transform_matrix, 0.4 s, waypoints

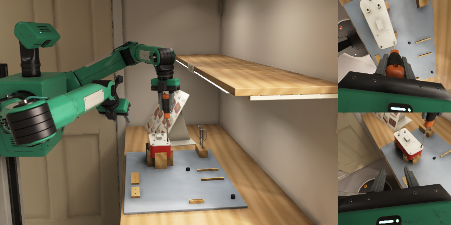R 420 -96 252, 20 74 -64, 96 -27 -1, 46. L 591 24 270, 3 0 -100, 92 -40 3, 32. Base. Camera 595 -1499 577, 0 98 -21, 100 -1 -1
right matrix: 0.180 0.962 0.204 0.420 0.617 -0.272 0.738 -0.096 0.766 -0.007 -0.643 0.252; gripper: 0.046
left matrix: 0.396 0.918 0.032 0.591 0.918 -0.396 0.003 0.024 0.016 0.028 -0.999 0.270; gripper: 0.032
base: 0.000 0.000 0.000

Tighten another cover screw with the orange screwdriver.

right matrix: 0.180 0.962 0.204 0.419 0.617 -0.272 0.738 -0.096 0.766 -0.007 -0.643 0.252
left matrix: 0.396 0.918 0.031 0.592 0.918 -0.396 0.004 0.026 0.016 0.026 -1.000 0.261; gripper: 0.023
